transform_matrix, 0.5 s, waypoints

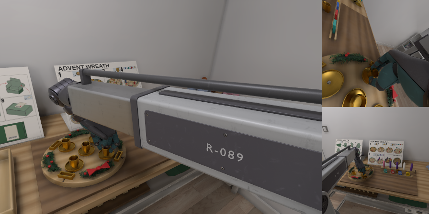R 644 128 71, 0 0 -100, -58 -81 0, 23, tips 15 29 122, 24 67 123, 6 68 123, -8 29 64, -17 31 56. Base. Camera 126 280 493, 73 -53 -43, -54 -84 10
matrix: 0.811 -0.585 0.004 0.644 -0.585 -0.811 0.002 0.128 0.002 -0.004 -1.000 0.071; gripper: 0.023; thumb: 0.015 0.029 0.122; index: 0.024 0.067 0.123; middle: 0.006 0.068 0.123; ring: -0.008 0.029 0.064; little: -0.017 0.031 0.056
base: 0.000 0.000 0.000

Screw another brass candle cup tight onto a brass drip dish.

matrix: 1.000 -0.001 0.007 0.644 -0.001 -1.000 0.010 0.129 0.007 -0.010 -1.000 0.070; gripper: 0.031; thumb: 0.014 0.024 0.122; index: 0.024 0.072 0.123; middle: 0.006 0.073 0.123; ring: -0.009 0.029 0.064; little: -0.017 0.031 0.058
